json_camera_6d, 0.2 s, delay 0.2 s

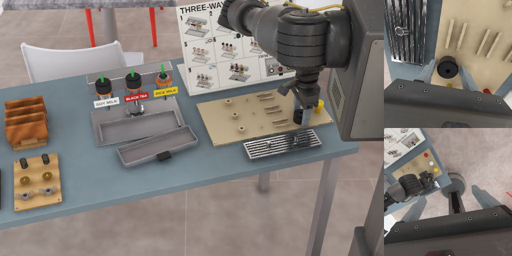R 494 -373 1410, 3 74 67, 100 -2 -2, 110. L 348 -41 1686, 3 74 68, -25 -65 72, 57. Base. Camera 1131, -3 -74 -67
{"right": {"position": [0.494, -0.373, 1.410], "rotation": [0.002, -0.671, 0.741, 1.000, -0.019, -0.020], "gripper": 0.110}, "left": {"position": [0.348, -0.041, 1.686], "rotation": [-0.968, 0.188, -0.167, -0.250, -0.650, 0.718], "gripper": 0.057}, "base": [0.000, 0.000, 0.000]}

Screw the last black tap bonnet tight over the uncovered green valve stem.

{"right": {"position": [0.494, -0.373, 1.410], "rotation": [0.002, -0.671, 0.741, 1.000, -0.020, -0.020], "gripper": 0.110}, "left": {"position": [0.347, -0.041, 1.686], "rotation": [-0.968, 0.188, -0.167, -0.250, -0.650, 0.717], "gripper": 0.035}, "base": [0.000, 0.000, 0.000]}
